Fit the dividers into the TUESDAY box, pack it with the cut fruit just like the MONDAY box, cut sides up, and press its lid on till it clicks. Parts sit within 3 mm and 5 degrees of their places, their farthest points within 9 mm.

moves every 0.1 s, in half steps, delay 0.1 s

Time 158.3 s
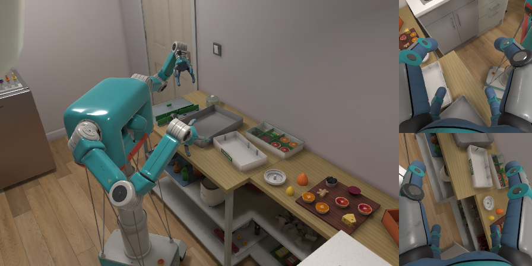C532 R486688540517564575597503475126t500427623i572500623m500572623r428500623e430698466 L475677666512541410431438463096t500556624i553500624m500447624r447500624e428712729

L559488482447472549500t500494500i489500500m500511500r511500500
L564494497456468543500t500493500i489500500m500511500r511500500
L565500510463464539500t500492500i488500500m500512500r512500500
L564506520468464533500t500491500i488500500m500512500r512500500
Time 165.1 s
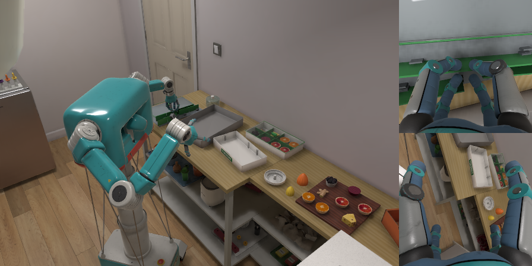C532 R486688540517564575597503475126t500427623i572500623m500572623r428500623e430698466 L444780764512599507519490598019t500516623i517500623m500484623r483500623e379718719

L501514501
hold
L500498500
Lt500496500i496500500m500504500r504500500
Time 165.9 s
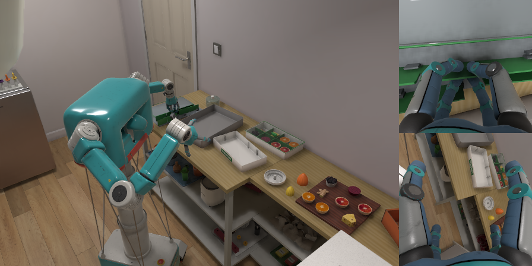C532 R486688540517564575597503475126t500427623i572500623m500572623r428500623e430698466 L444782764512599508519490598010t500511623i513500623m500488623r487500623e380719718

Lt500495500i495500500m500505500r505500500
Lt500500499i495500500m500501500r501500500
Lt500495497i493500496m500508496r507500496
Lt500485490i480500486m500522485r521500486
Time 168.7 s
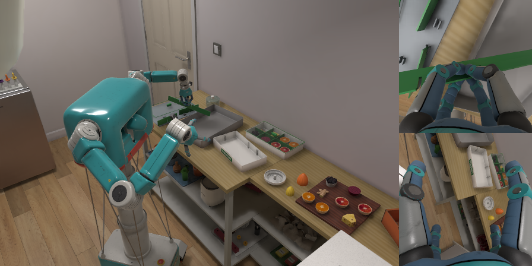C532 R486688540517564575597503475126t500427623i572500623m500572623r428500623e430698466 L472757742509599508594489533000t500507622i507500622m500493622r493500622e394702732

L556494454506562508500e560488513
L554494452506562508500
L554494452504562507500
L553494454504562507500
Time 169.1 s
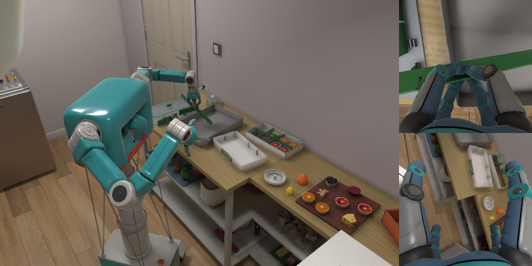C532 R486688540517564575597503475126t500427623i572500623m500572623r428500623e430698466 L486756731507599509598495480000t500507622i507500622m500493622r493500622e411697735

L550494454503562508500
L549494452503562508500
L548494449503562508500
L546494450504560507500e565494490
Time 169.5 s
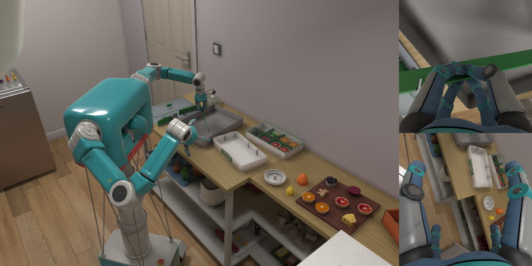C532 R486688540517564575597503475126t500427623i572500623m500572623r428500623e430698466 L495756721505599509581501442000t500507622i507500622m500493622r493500622e422693736

L544494448503560508500
L543496447503562508500
L541496448503562508500
L540498447503562508500
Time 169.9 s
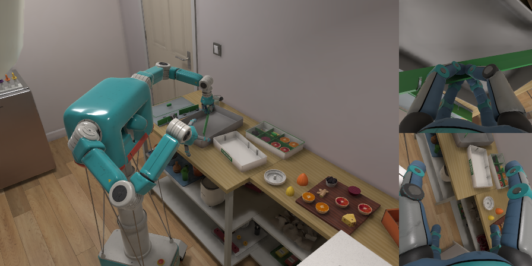C532 R486688540517564575597503475126t500427623i572500623m500572623r428500623e430698466 L505755709503599510546507411000t500506622i507500622m500493622r493500622e436692733

L538498445500562508500
L537498444500562508500
L537498444500562508500
L536498443500562508500
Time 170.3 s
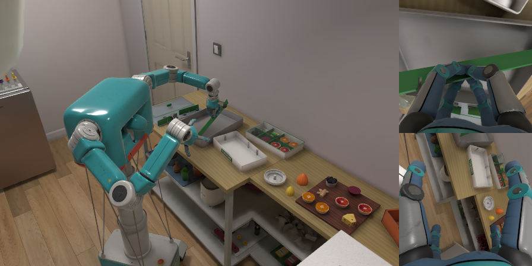C532 R486688540517564575597503475126t500427623i572500623m500572623r428500623e430698466 L514755697501600509500509400000t500506622i507500622m500493622r493500622e448695728

L534500441502562507500
L533500440502562507500
L530500440500562508500e547526459
L530500440500562508500
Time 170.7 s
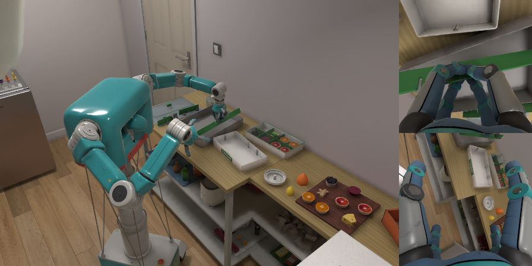C532 R486688540517564575597503475126t500427623i572500623m500572623r428500623e430698466 L521755684500600509454509412000t500506622i507500622m500493622r493500622e459700721

L528500439500562508500
L528500439500562508500
L528500439499562510500
L528500439499562510500
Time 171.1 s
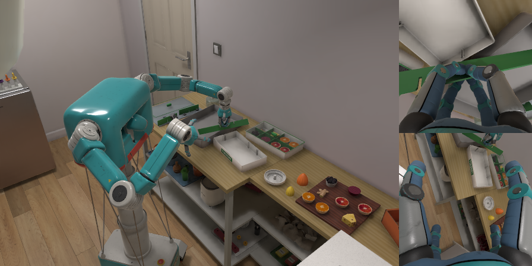C532 R486688540517564575597503475126t500427623i572500623m500572623r428500623e430698466 L528756670498600510418504442000t500506622i507500622m500493622r493500622e469703711

L528500439500564508500
L530500437499564507500
L530500437497562509500
L527500440497560509500
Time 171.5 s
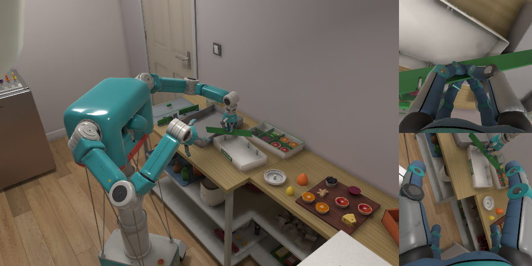C532 R486688540517564575597503475126t500427623i572500623m500572623r428500623e430698466 L535757655496599510400497492000t500506622i507500622m500493622r493500622e481704697

L524500443497558509500
L519500454499546507500
L513498469499532504500
L507498484499518501500
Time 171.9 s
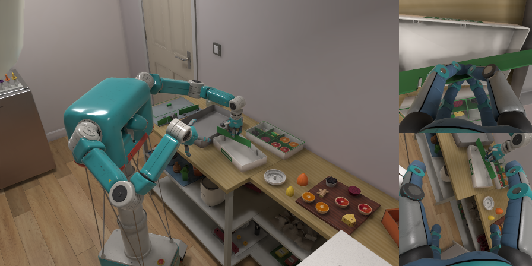C532 R486688540517564575597503475126t500427623i572500623m500572623r428500623e430698466 L540757645495599510404492527000t500506622i507500622m500493622r493500622e487703687

hold
hold
hold
L511508500508500500500
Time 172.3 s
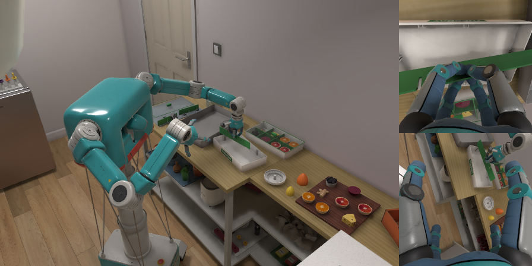C532 R486688540517564575597503475126t500427623i572500623m500572623r428500623e430698466 L540757644495599510405492529000t500506622i507500622m500493622r493500622e487703686

L525522499516502501500
L532530495518502501500
L531534497518502501500
L520530500513502501500t500478484i470501474r530501474
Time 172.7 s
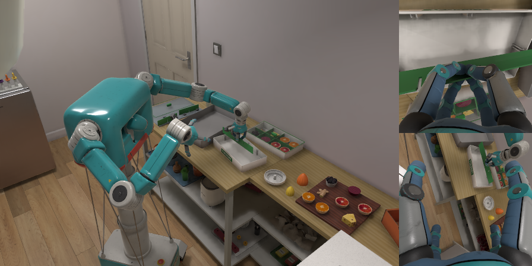C532 R486688540517564575597503475126t500427623i572500623m500572623r428500623e430698466 L547764643494597523405487529000t500506622i507500622m500493622r493500622e491703675

L510524501508502500500
L501520501
L499516501i470501474r530501474
L497510503i470501474r530501474
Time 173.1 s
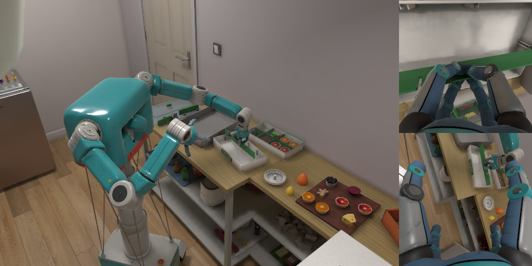C532 R486688540517564575597503475126t500427623i572500623m500572623r428500623e430698466 L548769644494596526406486530000t500506622i507500622m500493622r493500622e491704670

L496502504i470501474r530501474
L496500504501500501500i470501474r530501474
L499502501506500503500i470501474r530501474
L499504499506500503500i470501474r530501474
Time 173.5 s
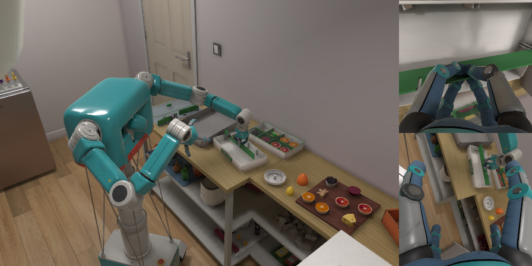C532 R486688540517564575597503475126t500427623i572500623m500572623r428500623e430698466 L548771644493596528406484529000t500506622i507500622m500493622r493500622e491705669

L499502499i470501474r530501474
L499502499501500501500i470501474r530501474
L499506501i470501474r530501474
L497510500i470501474r530501474
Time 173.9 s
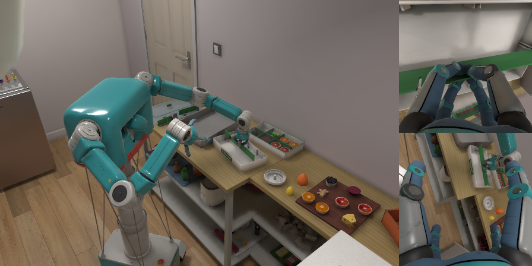C532 R486688540517564575597503475126t500427623i572500623m500572623r428500623e430698466 L548772644492595529406483529000t500506622i507500622m500493622r493500622e492705666

L497512500i470501474r530501474
L497516500i470501474r531501474
L497518500i470501474r531501474
L497514500i470501474r531501474
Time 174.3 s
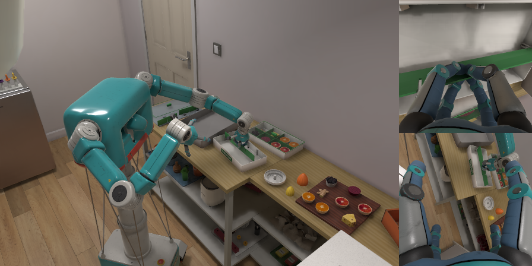C532 R486688540517564575597503475126t500427623i572500623m500572623r428500623e430698466 L548774644492595529406483529000t500507622i507500622m500493622r493500622e491706666

Li470501474r531501473
Li470501474r531501473
Li470502474r531502473
L497502500i470502474r531502473
L500490500i470502474r531502473
L500478500i470502474r531502473e500498503
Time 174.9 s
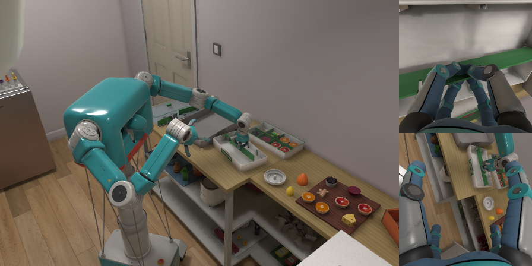C532 R486688540517564575597503475126t500427623i572500623m500572623r428500623e430698466 L548775644492595529406483529000t500507622i507500622m500493622r493500622e491706666

L500470500i470502474r531502473
L499474499i470502474r531502474
L499482499i470502474r531502474
Li470502474r531502474
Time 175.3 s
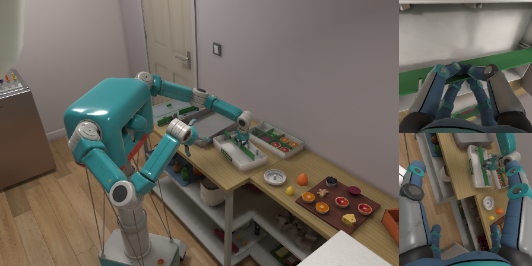C532 R486688540517564575597503475126t500427623i572500623m500572623r428500623e430698466 L548771644492595529406483529000t500507622i507500622m500493622r493500622e492705667

Li470502474r531502473
Li470502474r531502473
Li470502474r531502473
Li470502474r531502473
Li470502474r531502473
L497496500i470502474r531502473
Li470502474r531502473
Li470502474r531502473
Li470502474r531502473
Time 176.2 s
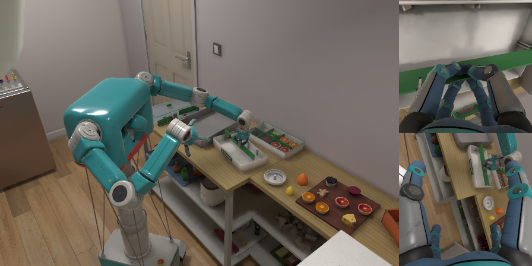C532 R486688540517564575597503475126t500427623i572500623m500572623r428500623e430698466 L548771644492595530406483529000t500506622i507500622m500493622r493500622e492705667

Li470502474r531502473
Li470502474r531502473
L499498501i470502474r531502473
L497498503i470502474r531502473
Li470502474r531502473
L497498503i470502474r531502473
L499498501501498499500i470502474r531502473
L499500501i470502474r531502473
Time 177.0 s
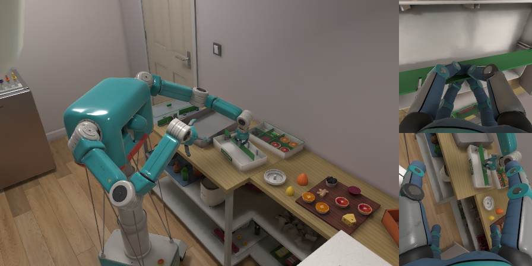C532 R486688540517564575597503475126t500427623i572500623m500572623r428500623e430698466 L548771644492595529406483529000t500506622i507500622m500493622r493500622e491705667

L497500500501500501500i470502474r531502473
L497502500i470502474r531502473
L497504500500500500500i470502474r531502473
L499506501i470502474r531502473
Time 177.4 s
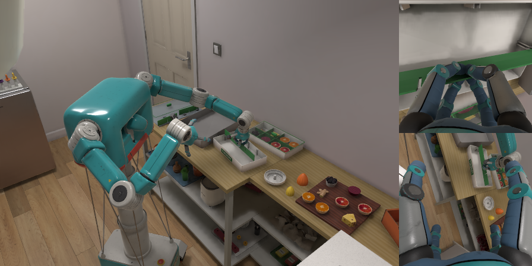C532 R486688540517564575597503475126t500427623i572500623m500572623r428500623e430698466 L548771644492595530406482529000t500506622i507500622m500493622r493500622e492706666

L499510501i470502474r531502473
L499514501i470502474r531502473
L497518500i470502474r531502473
L497516500i470502474r531502473
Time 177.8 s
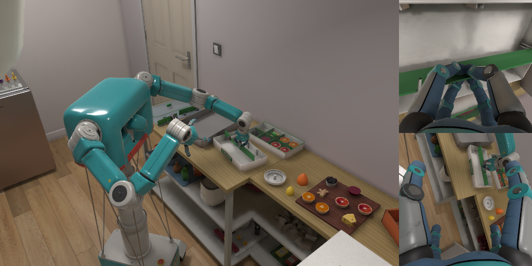C532 R486688540517564575597503475126t500427623i572500623m500572623r428500623e430698466 L548774644492595530406483528000t500507622i507500622m500493622r493500622e491707665

Li470502474r531502473
Li470502475r531502473
Li470502475r531502473
Li470502475r531502473
L497496500i470502475r531502473
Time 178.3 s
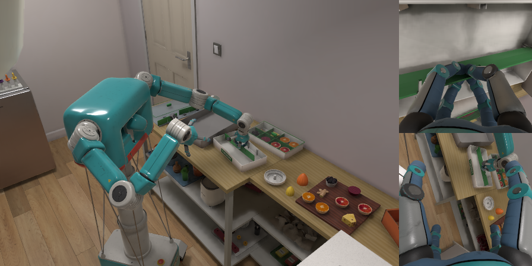C532 R486688540517564575597503475126t500427623i572500623m500572623r428500623e430698466 L548775644492595530406483529000t500507622i507500622m500493622r493500622e491707665

L497482500i470502475r531502473
L499472501i470502475m499531473r531502473
L500470500i470502474m499531473r531502473
L499478499i470503474r531502473
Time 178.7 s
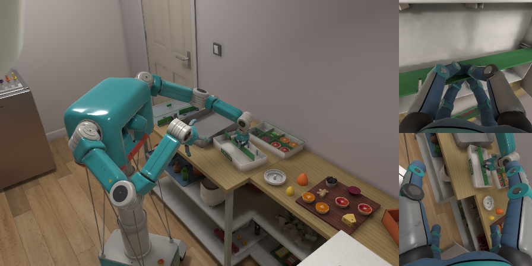C532 R486688540517564575597503475126t500427623i572500623m500572623r428500623e430698466 L548772644492595530406483529000t500507622i507500622m500493622r493500622e492705666

L499488499i470503474r531502473
Li470503474r531503473
Li470503474r531503473
Li470503474r531503473
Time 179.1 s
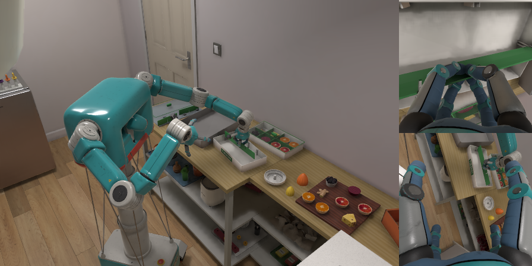C532 R486688540517564575597503475126t500427623i572500623m500572623r428500623e430698466 L548771644492595530406483529000t500507622i507500622m500493622r493500622e492705667

L499494499i470503474r531503473
L499492499i470503474r531503473
Li470503474r531503473
L499492499i470503474r531503473
Li470503474r531503473
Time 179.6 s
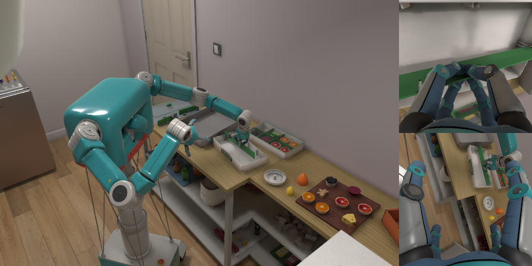C532 R486688540517564575597503475126t500427623i572500623m500572623r428500623e430698466 L548770644492595530406483529000t500507622i507500622m500493622r493500622e492705667

Li470503474r531503472
Li470503474r531503472
L497498503499500499500i470503474r531503472
L496504504491500495500i470503474r531503472
L494508506493500496500i470503474r531503472
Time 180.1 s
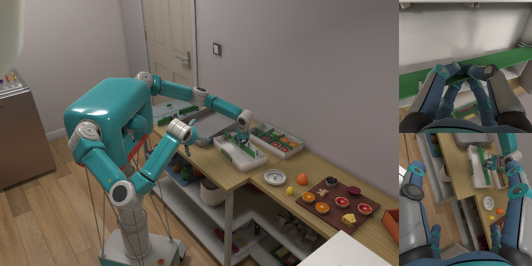C532 R486688540517564575597503475126t500427623i572500623m500572623r428500623e430698466 L548770644493596529406484529000t500507622i507500622m500493622r493500622e491705668

L496510504500500500500i470503474r531503472
L497508503i470503474r531503473
L496502502503500503500i470503474r531503473
Li470503474r531503473
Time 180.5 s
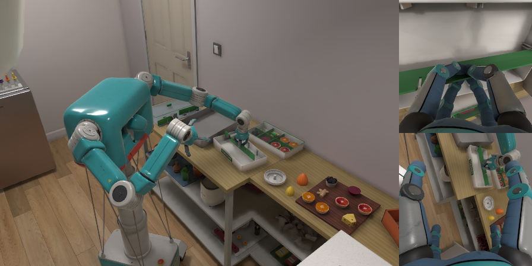C532 R486688540517564575597503475126t500427623i572500623m500572623r428500623e430698466 L548772644494596526405486529000t500506622i507500622m500493622r493500622e491706669

Li470503474r531503473
Li470503474r531503473
L497500503i470503474r531503473
L499500504i470503474r531503473
L500502503503498500500i470503474r531503473
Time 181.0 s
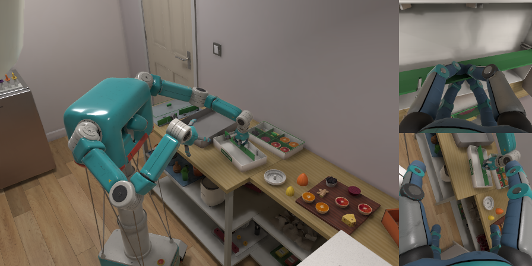C532 R486688540517564575597503475126t500427623i572500623m500572623r428500623e430698466 L548772644494596526405486529000t500506622i507500622m500493622r493500622e491706669

L499504501504498501500i470503474r531503473
L499506501504500501500i470503474r531503473
L499508501504500501500i470503474r531503473
L499508501503500503500i470503474r531503473
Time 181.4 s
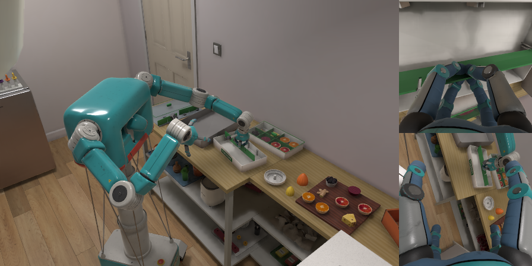C532 R486688540517564575597503475126t500427623i572500623m500572623r428500623e430698466 L548773644493596529405484528000t500506622i507500622m500493622r493500622e491706667

L499510501i470503474r531503473
L499508501i470503474r531503473
Li470503474r531503473
Li470503474r531503473
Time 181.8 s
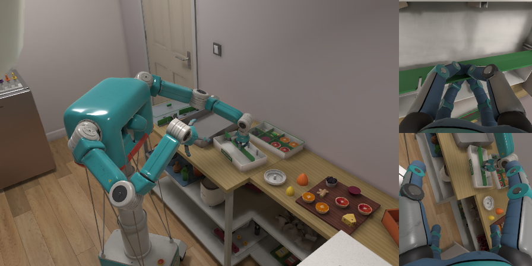C532 R486688540517564575597503475126t500427623i572500623m500572623r428500623e430698466 L548775644492595530406483528000t500506622i507500622m500493622r493500622e491707663

Li470503474r531503473
Li470503474r531503473
L497506503i470503474m500531474r531503473
L496516502500500500500i470503474r531503473
L496526502i470503474r531503473
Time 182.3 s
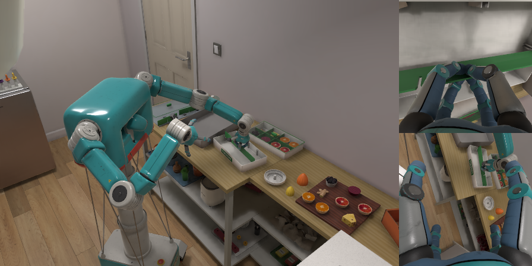C532 R486688540517564575597503475126t500427623i572500623m500572623r428500623e430698466 L548776644492595530406483528000t500506622i507500622m500493622r493500622e491707663

L497528503i470503474r531503473
L496526502i470503475r531503473
L494522503i470503475r531503473
L494516503i470503474r531503472
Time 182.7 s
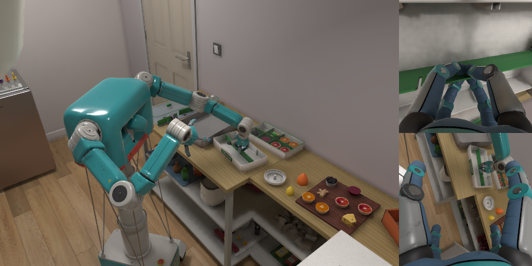C532 R486688540517564575597503475126t500427623i572500623m500572623r428500623e430698466 L548781644492595530406482528000t500506622i507500622m500493622r493500622e491708660

L496510502i470503474r531503472
L496508502500500500500i470503475r531503473
Li470503475r531503473
Li470503475r531503473
L496512502i470503475r531503473
